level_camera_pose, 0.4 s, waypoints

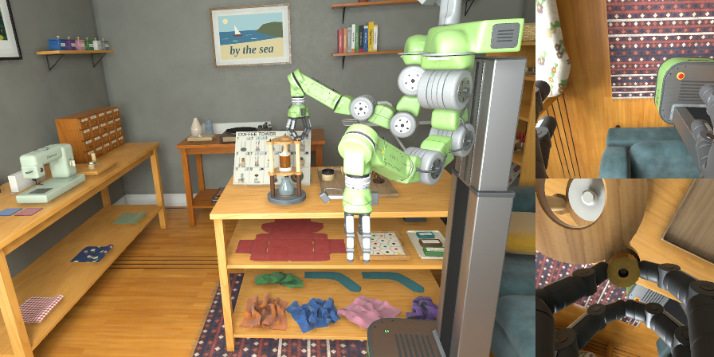R 123 374 1741, 0 100 0, 92 0 38, 20, tips 18 -19 145, 18 17 146, -18 5 140, -18 -5 140. L 198 466 892, -1 100 0, 14 0 99, 126, tips 18 74 147, 18 -74 147, -18 -74 147, -18 74 147. Base. Camera 685, -2 31 95, 100 5 0
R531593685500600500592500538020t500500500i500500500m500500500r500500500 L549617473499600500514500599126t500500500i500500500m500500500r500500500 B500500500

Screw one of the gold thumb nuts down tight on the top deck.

R527593686500600500585500448005t500535480i500454468m500469479r500530479
